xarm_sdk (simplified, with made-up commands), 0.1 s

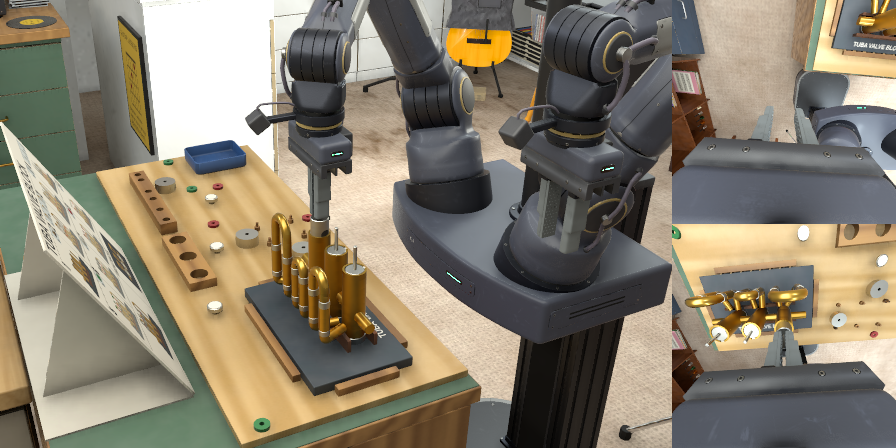R 422 60 1043, 0 0 -100, 0 -100 0, 4. L 266 377 1124, 0 0 -100, 0 -100 0, 30. Base. Camera 856 996 1583, -39 -79 -48, -90 44 1
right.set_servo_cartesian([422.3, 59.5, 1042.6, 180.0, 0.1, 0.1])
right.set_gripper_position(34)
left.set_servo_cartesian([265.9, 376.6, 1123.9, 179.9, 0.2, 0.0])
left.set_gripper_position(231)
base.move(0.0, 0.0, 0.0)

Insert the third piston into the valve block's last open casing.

right.set_servo_cartesian([422.1, 59.3, 1026.6, 180.0, 0.2, 0.1])
right.set_gripper_position(3)
left.set_servo_cartesian([265.8, 376.8, 1123.8, 180.0, 0.2, 0.0])
